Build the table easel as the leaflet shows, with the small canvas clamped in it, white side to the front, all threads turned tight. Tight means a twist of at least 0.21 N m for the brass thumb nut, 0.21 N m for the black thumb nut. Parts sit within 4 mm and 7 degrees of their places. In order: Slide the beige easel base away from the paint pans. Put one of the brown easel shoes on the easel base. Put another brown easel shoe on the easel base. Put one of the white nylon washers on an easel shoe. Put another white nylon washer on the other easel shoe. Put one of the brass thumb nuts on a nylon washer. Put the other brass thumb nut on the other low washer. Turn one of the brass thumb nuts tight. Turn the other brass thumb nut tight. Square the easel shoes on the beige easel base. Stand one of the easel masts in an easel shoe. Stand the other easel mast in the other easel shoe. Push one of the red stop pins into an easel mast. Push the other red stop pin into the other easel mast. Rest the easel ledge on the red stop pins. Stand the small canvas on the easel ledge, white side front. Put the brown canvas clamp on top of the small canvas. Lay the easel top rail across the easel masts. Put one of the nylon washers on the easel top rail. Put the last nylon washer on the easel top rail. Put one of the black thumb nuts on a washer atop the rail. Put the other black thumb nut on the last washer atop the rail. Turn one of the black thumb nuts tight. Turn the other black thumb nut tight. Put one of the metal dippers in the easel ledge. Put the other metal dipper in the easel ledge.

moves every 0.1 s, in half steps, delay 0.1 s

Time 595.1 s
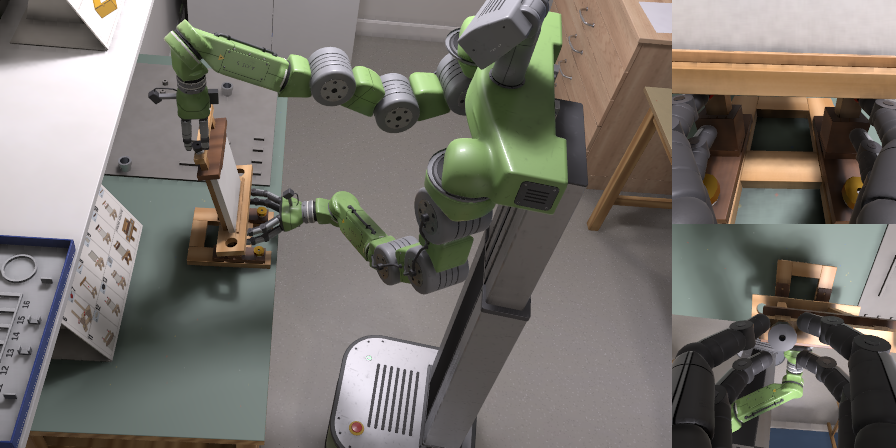C549 R448789551502600500485500599021t518481647i518519647m482519647r482481647e520748563 L475872568402521499499500600124t518570646i518430647m482430647r482570647e567828505

hold
hold
hold
R504506499t500501500i500499500m500499500r500501500
R506514499
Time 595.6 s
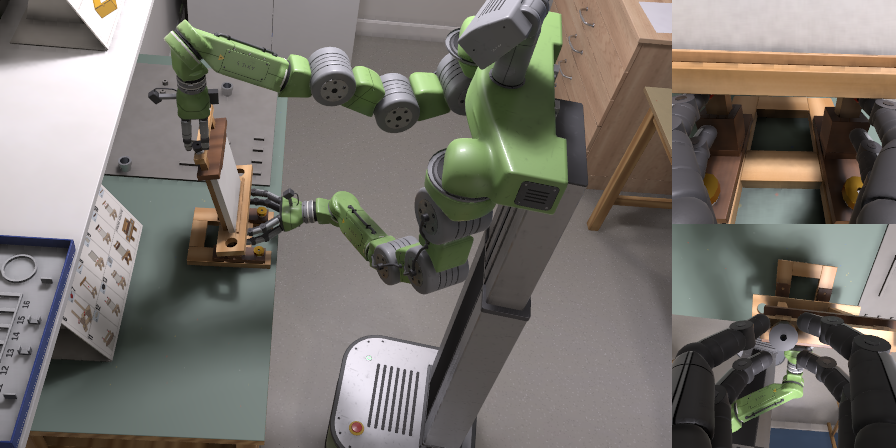C549 R448788550502600500485500599021t518481647i518519647m482519647r482481647e520748563 L475872568402521499499500600124t518570646i518430647m482430647r482570647e567828505

R506518499
R506516499m500499500r500501500 Li500501500
R504510501 Lt501500501i500501500
Li500501499
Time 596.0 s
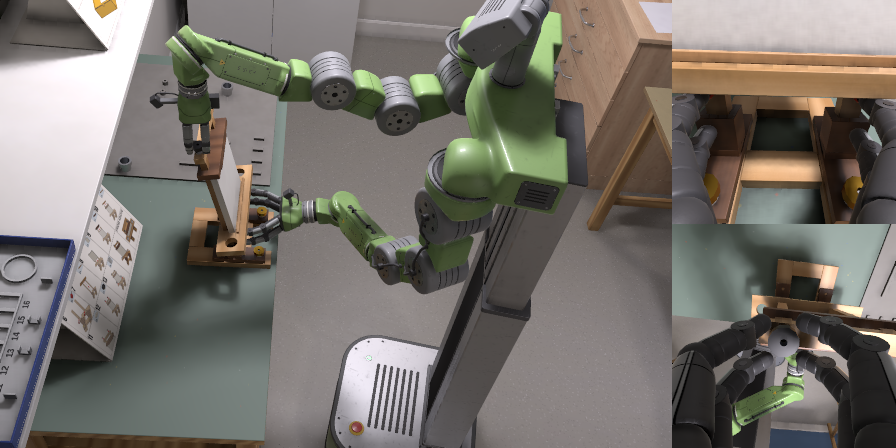C549 R449792550502600500485500599020t518482647i518518647m482518647r482482647e520751563 L475872568402521499499500600124t518570646i518430647m482430647r482570647e567828505

R504498499
hold
hold
R502500500498480500500t500503500i500497500m500497500r500503500
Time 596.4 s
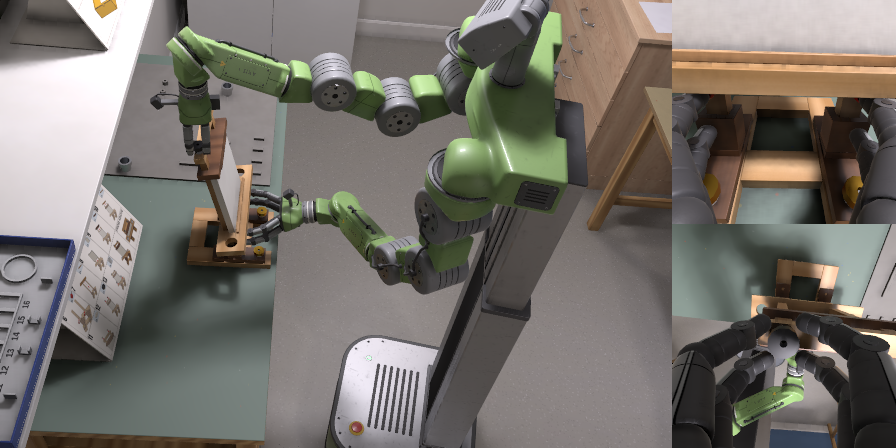C549 R449792550502600500485500599020t518482647i518518647m482518647r482482647e521751563 L475872568402521499499500600124t519570647i518430646m482430647r482570647e567828505

R502500500498464500500t500505500i500495500m500495500r500505500 Lt500500499
R504498499500472500500t500505500i500495500m500495500r500505500
R504498499t500505500i500495500m500495500r500505500 Li500500501
Rt500505500i500495500m500495500r500505500
